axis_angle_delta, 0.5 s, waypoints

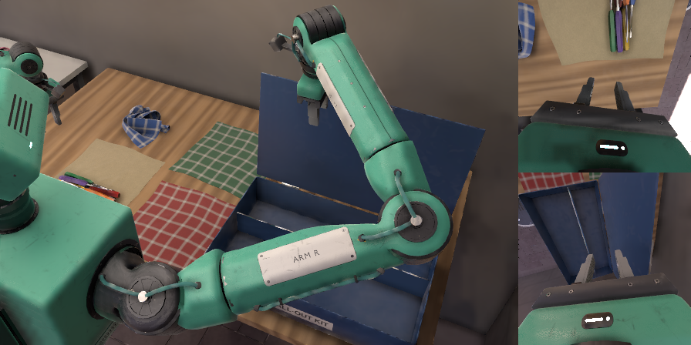R 554 -327 422, 22 0 -98, 98 1 22, 40. L 503 436 164, 0 0 -100, -96 27 0, 40. Base. Camera -251 -567 1041, 65 30 -69, 43 -90 1

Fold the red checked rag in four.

right position: -9.7 6.7 -12.0; rotation: 0.02 1.00 0.02 12.1
left position: -0.1 -0.6 -0.1; rotation: 0.00 0.10 1.00 0.5
base: 0.0 0.0 0.0
